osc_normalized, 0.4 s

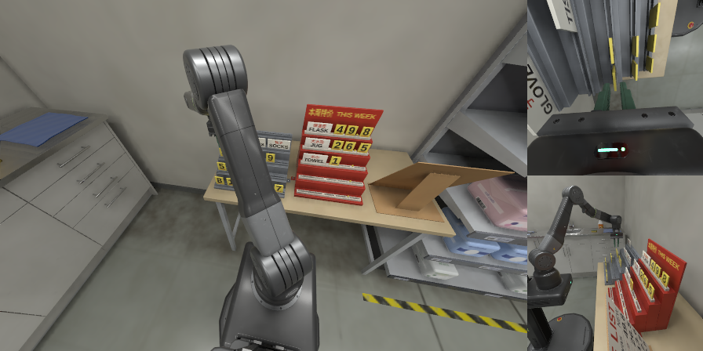R 552 336 193, 0 0 -100, -100 -1 0, 18. Base. Camera -90 17 702, 67 12 -73, 18 -98 0

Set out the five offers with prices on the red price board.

[-0.001, 0.008, -0.021, 0.000, 0.000, 0.000, 0.68, 0.000, 0.000, 0.000]
